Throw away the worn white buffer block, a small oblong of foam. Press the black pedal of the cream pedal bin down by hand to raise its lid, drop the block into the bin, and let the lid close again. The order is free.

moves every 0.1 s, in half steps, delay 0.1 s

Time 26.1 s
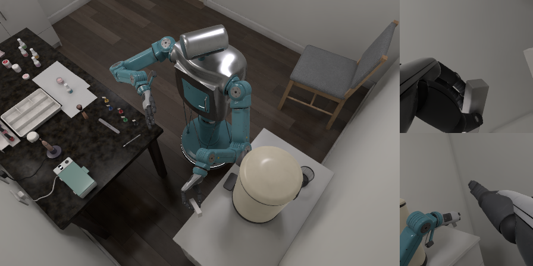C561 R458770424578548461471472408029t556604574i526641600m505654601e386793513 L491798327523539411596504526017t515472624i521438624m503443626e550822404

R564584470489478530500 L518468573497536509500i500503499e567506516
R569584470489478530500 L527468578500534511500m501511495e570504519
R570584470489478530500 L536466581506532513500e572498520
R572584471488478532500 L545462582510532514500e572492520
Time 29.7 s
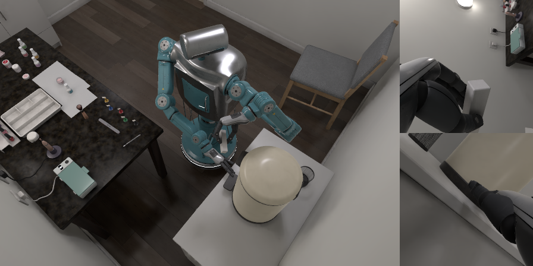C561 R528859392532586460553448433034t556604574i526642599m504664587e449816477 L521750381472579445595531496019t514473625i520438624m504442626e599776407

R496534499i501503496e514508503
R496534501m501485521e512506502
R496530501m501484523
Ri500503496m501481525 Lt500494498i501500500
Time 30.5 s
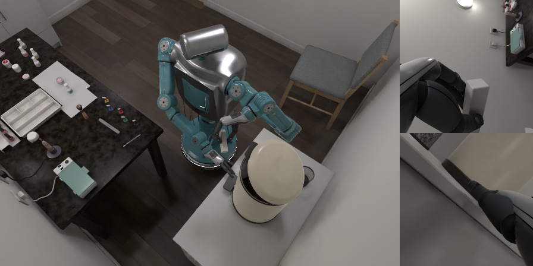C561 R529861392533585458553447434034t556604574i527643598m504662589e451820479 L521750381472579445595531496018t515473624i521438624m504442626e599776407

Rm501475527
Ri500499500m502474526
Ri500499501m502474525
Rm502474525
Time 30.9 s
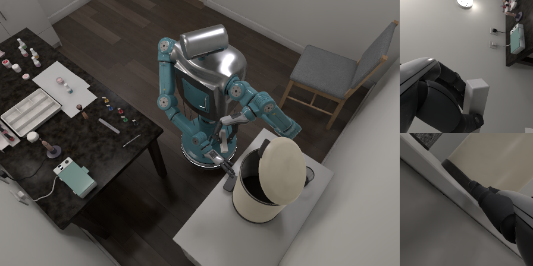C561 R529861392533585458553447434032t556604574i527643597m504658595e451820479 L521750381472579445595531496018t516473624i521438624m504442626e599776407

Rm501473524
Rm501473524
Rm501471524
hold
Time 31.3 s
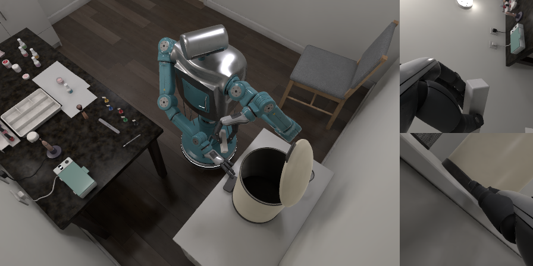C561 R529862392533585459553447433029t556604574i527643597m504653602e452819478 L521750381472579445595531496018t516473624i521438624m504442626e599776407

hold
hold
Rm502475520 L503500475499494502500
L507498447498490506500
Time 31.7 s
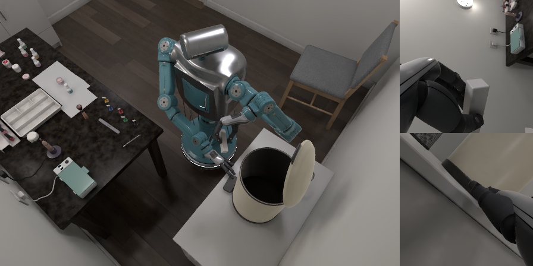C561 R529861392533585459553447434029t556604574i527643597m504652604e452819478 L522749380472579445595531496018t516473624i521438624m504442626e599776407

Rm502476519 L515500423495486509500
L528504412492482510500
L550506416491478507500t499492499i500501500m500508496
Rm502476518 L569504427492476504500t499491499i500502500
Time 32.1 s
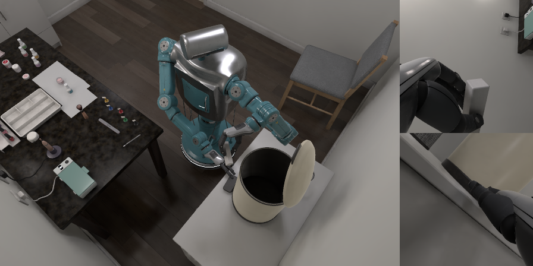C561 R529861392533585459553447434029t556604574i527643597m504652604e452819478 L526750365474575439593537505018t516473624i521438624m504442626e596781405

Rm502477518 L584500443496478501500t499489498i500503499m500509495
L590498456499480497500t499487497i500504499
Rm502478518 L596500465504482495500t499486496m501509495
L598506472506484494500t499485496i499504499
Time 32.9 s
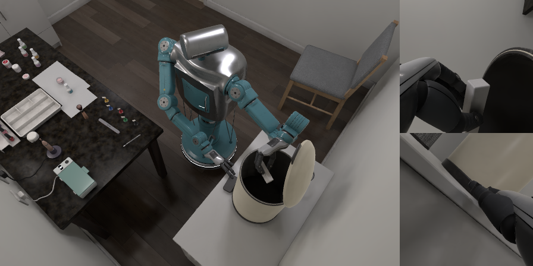C561 R529862392533585459553447433029t556604574i527643597m504652603e452819478 L562755349491577437590533528015t516472624i520440624m504443625e594790405

L514548497e500536513
L506536500t498489497i500502499m501508496e503526514
L503520499t498492498i501501500m501507497e502514507
Le503502503
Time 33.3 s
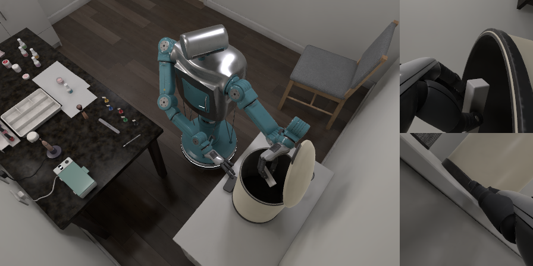C561 R529862391533585459553447433029t556604574i527643597m505652603e452819478 L565764349493578438590531530015t516472624i520439624m504443625e593798407

Rm502479517 L500500500502500501500
Rm502480517 L500500500
hold
hold
hold
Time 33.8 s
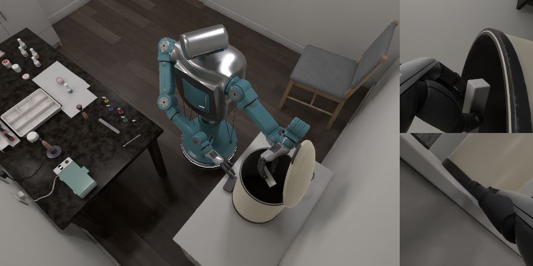C561 R529862392533585459553448433029t556604574i527643597m505653602e452819478 L565765349493579438590531530016t516472624i521439624m504443625e593799408

L499500497
hold
hold
Rm501480518 L501502498
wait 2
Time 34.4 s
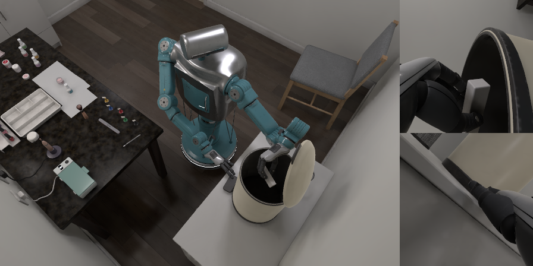C561 R529862392533585459553448433029t556604574i527643597m505653602e452819478 L565765349493579438590531530016t516472624i521439624m504443625e593798408

Rm501480517 L501500498t499495499i500501500m500504499
Rm501481517 L501496498t500499500i500501500m500501500
L501494498t500501500i500499500m500499500
L498492499t500502500i500498500m500499499
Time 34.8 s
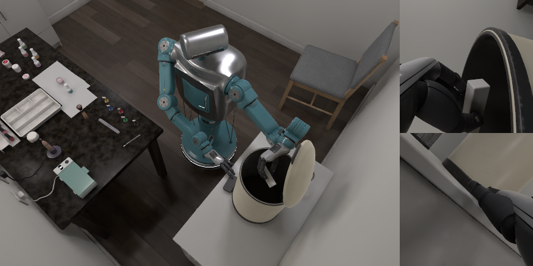C561 R529862392533585459553448433029t556604574i527643597m504653602e452819478 L565764349493579438590531530018t516474625i521439625m504442626e594798408

Rm501481516 L496486499t500502500i500497500m500498499
Rm501482516 L494478500501498498500t500502500i500497500m500498500
L484464503499494497500t500507499i500491500m500487499
Rm501481517 L470456506499490496500t499512499i500485500m500482499
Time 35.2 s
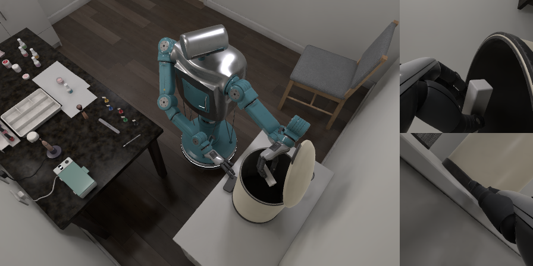C561 R529862392533585459553448433030t556604574i527643597m504654602e452819478 L564760349494579439590530531024t516476625i521436625m504439626e595795407

L448454513500484494500t499515500i500481501m500482500
L431460520501478492500t500517500i500480501m500480500
L423474525502474490500t500517500i500481500m500481500
Rm501480517 L421488529502472488500t500517500i500481500m500480500
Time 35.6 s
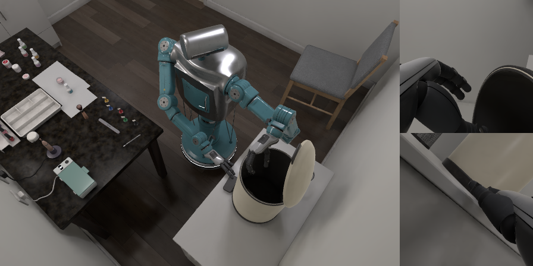C561 R529862392533585459553448433030t556604574i527643597m504654602e452819478 L553751352507579439587525543064t515493624i521413626m504416625e600782408

L424502534504474489500t500516499m500481500
R495516502 L424514538503474491500i500491499
R495508502 L430528540503474491500i500496499
R495498502m501481516 L434540542504476489500
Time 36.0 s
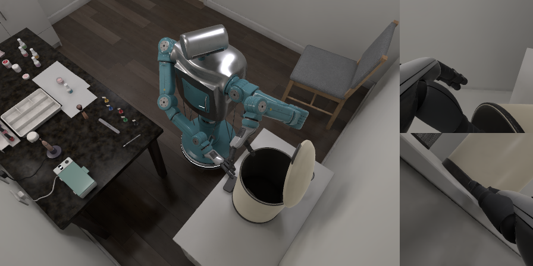C561 R529862392533585459553448433029t556604574i527643597m504653602e452819478 L538752360526579444578517560096t515511623i522397625m504395626e604759414

R495494502 L440552542506476489500
R495492502 L444558542508478490500
R496492501m501487511 L451564540508478490500e441426498
R496492501m501488509 L455568535508480490500
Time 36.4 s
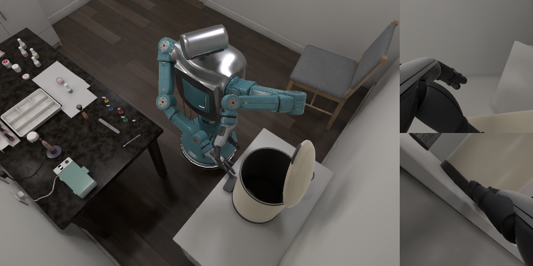C561 R528859392532586460553449432025t556604574i527643597m505645610e450818478 L527763369542578454567508574096t515512623i522396625m504394625e597738418

R496494501m501490508 L463564527505482491500
R496496501 L467554520505486493500
R498498499m500494505 L476544515504490495500
R498498499m500496503 L481534510503492497500
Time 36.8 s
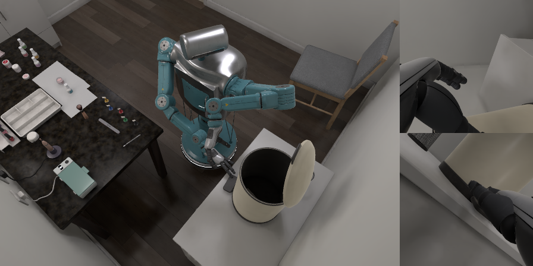C561 R528857392531587461554450432023t555604574i527643597m506641614e449817477 L520775375552577462558501582096t515512623i522396625m504394625e582726416

R498498499m499497502 L490520505
R497496501m499500500
R500496500m499502499
R500494500m499503497
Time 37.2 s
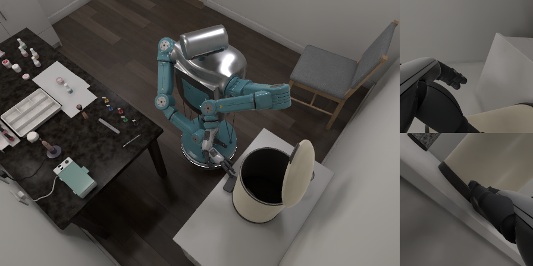C561 R528856392531587461554451432023t556604574i527643597m505640614e448816476 L518779376554576464555500583096t515512623i522396625m504394625e577723415

R500492500m499505496
R500488500m499506495
R500478500m499506494
R500470500m500505495
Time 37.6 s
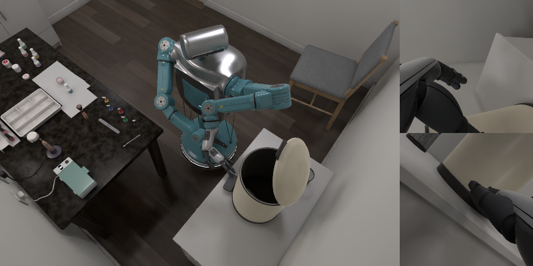C561 R528854392530587462554451431026t555604574i527643597m504647609e448816476 L518778376554577464556500583096t515512623i522396625m504394625e577723415

R500478500m500507493
Rm500505495
Rm500502497
hold
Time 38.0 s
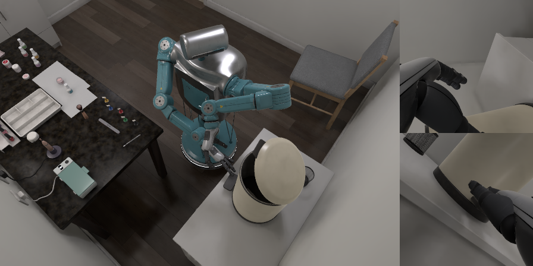C561 R528850392530587462554451431030t555604574i527643597m504654602e446814475 L518778376554577464556500583096t515512623i522396625m504394625e577723415

hold
hold
hold
L501500503
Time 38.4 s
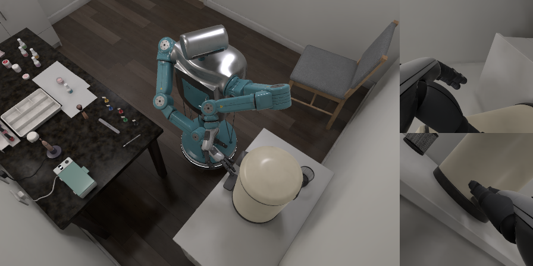C561 R528850392530587462554451431029t555604574i527643597m504653601e447814475 L518778376554577464556500583096t515512623i522396625m504394625e577723415

hold
hold
hold
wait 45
R479492516 L506508496501500503500
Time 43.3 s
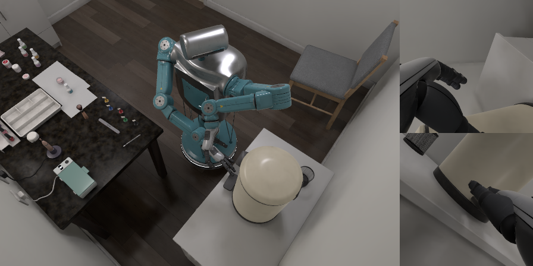C561 R528850392530587462554451431029t555604574i527643597m504653601e447814475 L518778376554577464556500583096t515512623i522396625m504394625e577723415

R454484532 L514520490501502504500
R427482548 L524534481501504504500
R414484556 L528542470502506505500
R403488561e398508552 L530554460504506506500
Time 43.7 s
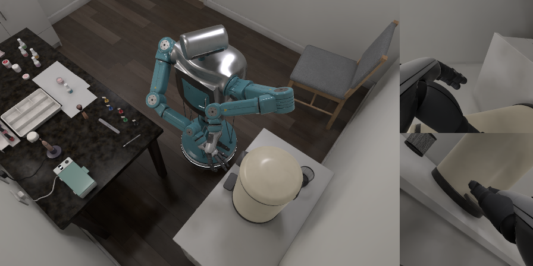C561 R517847399530587461554451431029t555604574i527643597m504653601e436816479 L522784373551578464557501582096t515512623i522396625m504394625e581728414

R403490563e400502559 L530562451506504506500
R403494563e405494563 L527570450507504505500
R403498561e408486565 L523576453506502502500
R414500554e422482561 L522580470503500497500
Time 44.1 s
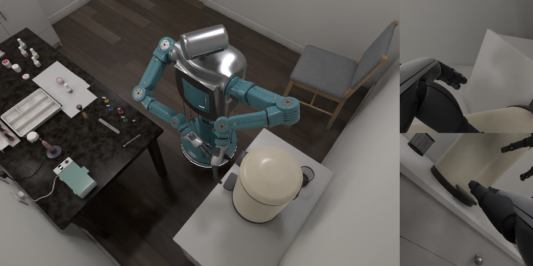C561 R497845412530587461554451431029t555604574i527643597m504653601e415817491 L527797363546582466560499580096t515512623i522396625m504394625e590741410

R430500545e438482552 L522584487499498496500
R450500533 L523586508496498494500
R465502521 L522584521493498495500
R481502510 L522572527493498495500
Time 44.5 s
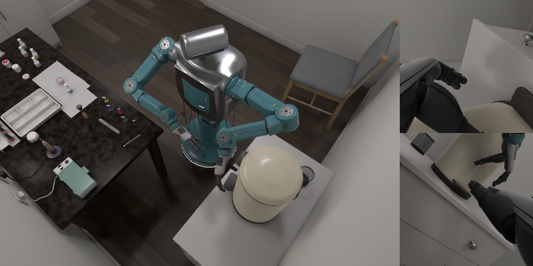C561 R484845420530587461554451432029t555604574i527643597m504653601e402814502 L532814362550580466559498581096t515512623i522396625m504394625e591749406

R492500504 L520560526495498496500
L521548518495500496500
R500500500 L521536508
L524524494498500499500
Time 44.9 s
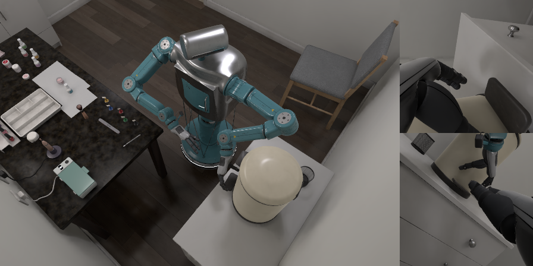C561 R482845421530587462554451431029t555604574i527643597m504653601e400813504 L536826366552577463558500581096t515512623i522396625m504394625e591755404

L525516484
L526510480
L524504481
L526500480
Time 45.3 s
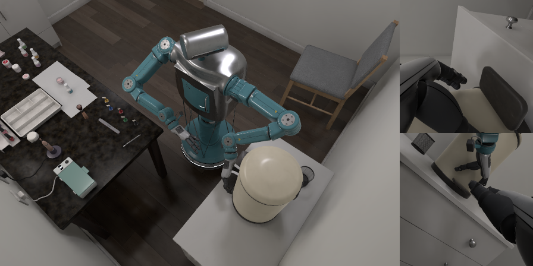C561 R482845421530587462554451431029t555604574i527643597m504653601e400813504 L541829363552577463558500581096t515512623i522396625m504394625e597761407

L530500477
L538502471
L545502465t496498500
L547500464t495497500
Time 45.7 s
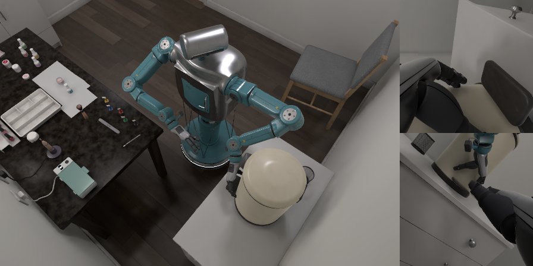C561 R482845421530587462554451431029t555604574i527643597m504653601e400813504 L548829358552577463558500581096t518514623i522396625m504393625e598756410

L546500466
L543500469t495497501
L536500473t494497501
L526500480m500502501
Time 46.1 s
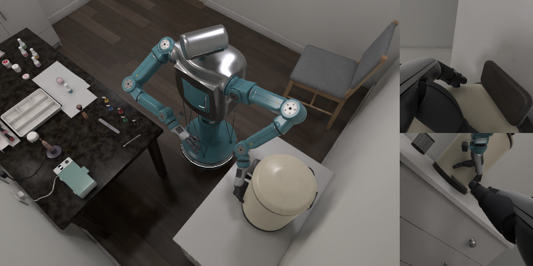C561 R482845421530587462554451431029t555604574i527643597m504653601e400813504 L556829352552577463558500581096t517513623i522396625m504392625e599748414

L518500485m500503500
L512498491
Lt495497500m499503500
Lt495496500
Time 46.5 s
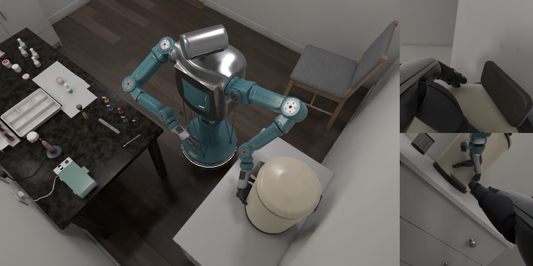C561 R482845421530587462554451431029t555604574i527643597m504653601e400813504 L559829350552577463558500581096t516513623i522396625m505393625e599747415

Lm499503501
Lm499504501
hold
Lt495496500
Lt495495500
Lm499505501
Lt494495500
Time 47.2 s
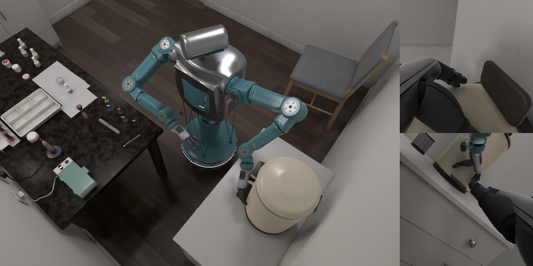C561 R482845421530587462554451431029t555604574i527643597m504653601e400813504 L559830350552577463558500581096t515511622i522396625m504392625e599746415

Lt495496500
Lm499506501
hold
Lm499506501
hold
Lt497497500
hold
Lm500506502
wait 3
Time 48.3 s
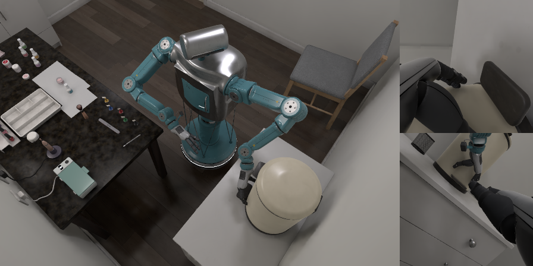C561 R482845421530587462554451431029t555604574i527643597m504653601e400813504 L559829350552577463558500581096t515509622i522396625m504394625e599746415

hold
Lm499506500
hold
Lt497497500
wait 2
Lm499505501
Lt498498501
L492494504
L473486516
L449472528m499503500e489498490
L431456537t501502500m500498499
L423442536t502504500m501496499
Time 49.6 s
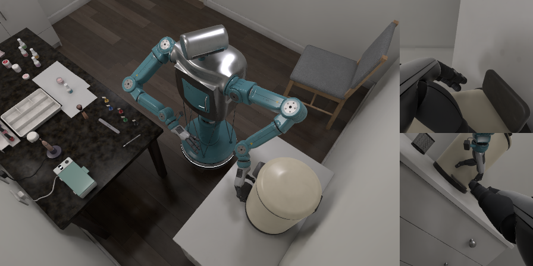C561 R483845421530587462554451431029t555604574i527643597m504653601e400813504 L554826353552577463558500581096t513508623i522396625m503399626e598746414

L423434530t502504500m501496499e474494478
L432434522e464476481
L443442517m500498500e458460487
L457454512
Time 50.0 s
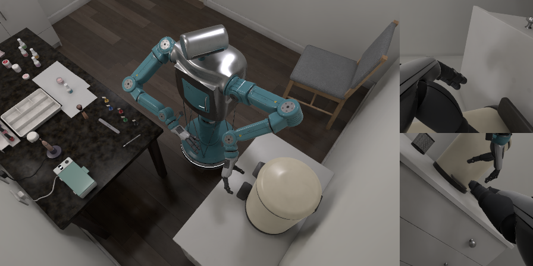C561 R482845421530587462554451431029t555604574i527643597m504653601e400812504 L539813359552577463558500582096t515512623i522396625m504395625e593744410

L469466508
L482478504
hold
hold
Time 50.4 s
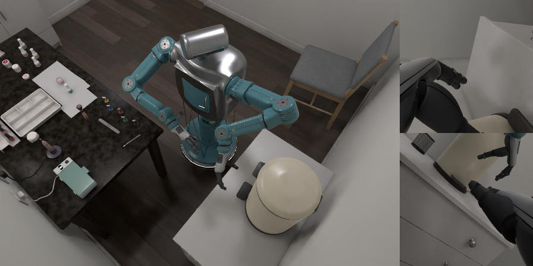C561 R482845421530587462554451431029t555604574i527643597m504653601e400812504 L532806361552577463558500581096t515512623i522396625m504393625e587738409

hold
hold
hold
L500500500
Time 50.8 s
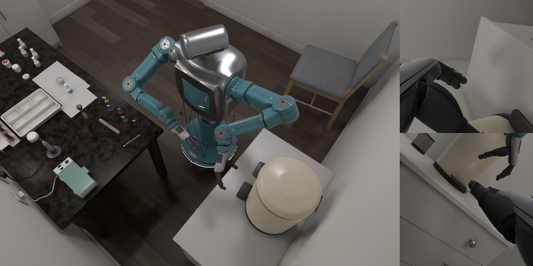C561 R482845421530587462554451431029t555604574i527643597m504653601e400812504 L532806361552577463558500581096t515512623i522396625m504393625e587738409

hold
hold
hold
hold
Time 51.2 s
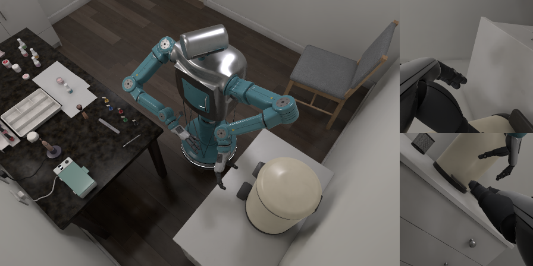C561 R482845421530587462554451431029t555604574i527643597m504653601e400812504 L532806361552577463558500581096t515512623i522396625m504393625e587738409

done
